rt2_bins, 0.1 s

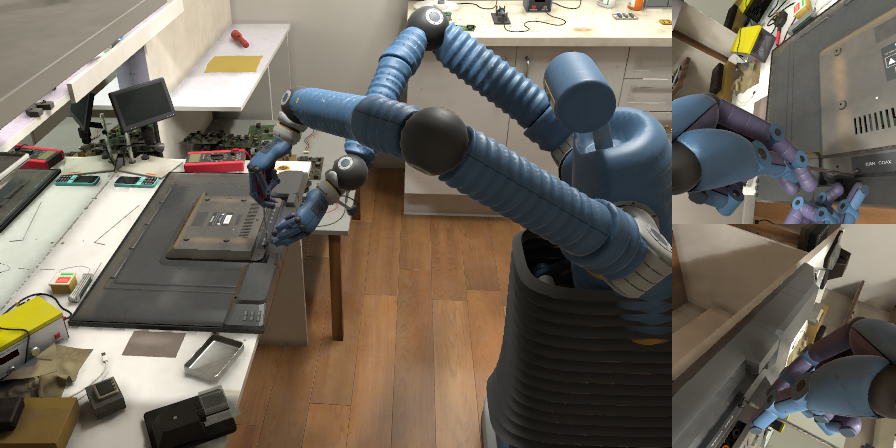R 846 66 81, 85 -8 -53, 3 99 -10, 3, tips 16 29 144, 16 58 142, 5 34 81, -9 31 70. L 850 60 172, -10 12 -99, -82 -57 1, 0, tips 17 -51 142, 24 -37 140, 6 -46 142, -9 -36 58. Camera 533 1428 952, 10 -85 -52, -99 -10 -3

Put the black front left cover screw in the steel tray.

0 128 128 128 128 128 128 249 128 128 128 128 128 128 128 128 128 128 128 128 128 128 127 128 128 128 255 128 128 128 128 128 128 128 128 128 128 128 128
